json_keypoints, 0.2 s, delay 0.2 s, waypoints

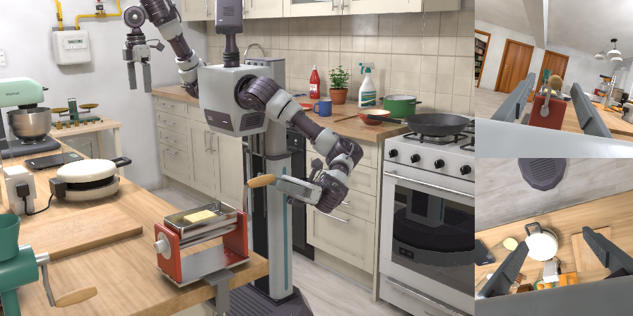R 445 26 371, 0 0 -100, 0 100 0, 104. L 408 653 186, 91 1 42, 0 -100 1, 65. Camera 1142 1564 582, -55 -79 -27, -81 58 -4
{"right": {"points": [445.6, 25.9, 490.5, 445.4, -36.3, 370.6, 445.3, 87.7, 370.4]}, "left": {"points": [299.1, 651.8, 135.6, 408.1, 610.0, 186.3, 408.1, 695.1, 185.1]}}

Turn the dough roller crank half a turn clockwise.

{"right": {"points": [445.3, 25.6, 490.7, 445.2, -36.3, 370.7, 445.3, 87.7, 370.7]}, "left": {"points": [221.3, 650.5, 132.4, 330.3, 606.6, 183.8, 330.0, 696.5, 182.4]}}
